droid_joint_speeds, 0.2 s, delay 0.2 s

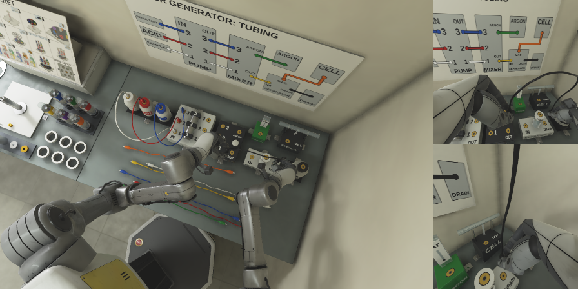R joints 34 10 -53 73 -11 -59 114, 717 23 133, 31 46 -83, 84 -55 1, 1, tips 16 37 135, 17 60 136, 7 49 67, -11 46 60. L joints 6 12 -25 129 -12 -86 79, 556 176 280, 37 -43 -82, -77 -64 -1, 0, tips 16 -38 135, 17 -61 136, 7 -48 68, -11 -47 60. Torso joints 921. Base. Camera 401 36 1231, 15 18 -97, 77 -64 0

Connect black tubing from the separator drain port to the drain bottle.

[-0.03, -0.10, -0.02, -0.37, -0.16, 0.28, 0.15, 1.00, 0.005, 0.025, -0.010, 0.010, -0.028, -0.014, 0.000, 0.000, 0.000, 0.000, 0.000, 0.000, -0.09, 0.00, -0.01, -0.10, -0.03, 0.18, 0.02, 1.00, 0.000, 0.000, 0.000, 0.000, 0.000, 0.000, 0.000, 0.000, 0.000, 0.000, 0.000, 0.000, 0.000, 0.000, 0.000, 0.00]
